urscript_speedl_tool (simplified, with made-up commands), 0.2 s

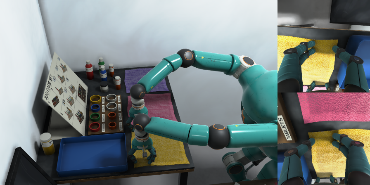R -26 1088 1101, 1 100 -1, 100 0 9, 46, tips 0 -32 145, 12 31 147, -12 31 147. L -12 1084 896, -1 100 0, -100 -1 -10, 45, tips 0 32 146, 12 -30 146, -12 -30 146. Base. Camera 1110, -2 61 79, 100 3 0

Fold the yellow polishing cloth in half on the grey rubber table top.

right: speedl(in_tool([0.001, 0.000, 0.013, 0.00, 0.00, 0.00]), a=5)
right: rq_move(163)
right: set_thumb([0.000, 0.000, 0.000])
right: set_index([0.000, 0.000, 0.000])
right: set_middle([0.000, 0.000, 0.000])
left: speedl(in_tool([0.001, 0.000, 0.015, 0.00, 0.00, 0.00]), a=5)
left: rq_move(163)
left: set_thumb([0.000, 0.000, 0.000])
left: set_index([0.000, 0.000, 0.000])
left: set_middle([0.000, 0.000, 0.000])
set_base([0.000, 0.000, 0.00])
